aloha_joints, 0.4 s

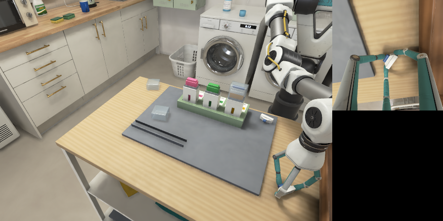R joints 63 -15 -34 45 23 -103 -17, 700 58 11, 0 0 -100, 60 80 0, 37, tips 0 -14 196, 29 11 198, -28 10 198. Torso joints 357. Base. Camera 1165 -42 601, -63 -44 -64, -56 83 -3
[1.102, -0.268, -0.597, 0.779, 0.403, -1.800, -0.298, 0.21, 0.000, -0.014, 0.196, 0.029, 0.011, 0.198, -0.028, 0.010, 0.198, 0.357, 0.000, 0.000, 0.000]

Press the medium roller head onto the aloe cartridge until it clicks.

[1.131, -0.271, -0.585, 0.801, 0.410, -1.847, -0.292, 0.13, 0.000, -0.004, 0.192, 0.000, 0.001, 0.189, 0.001, 0.001, 0.189, 0.357, 0.000, 0.000, 0.000]
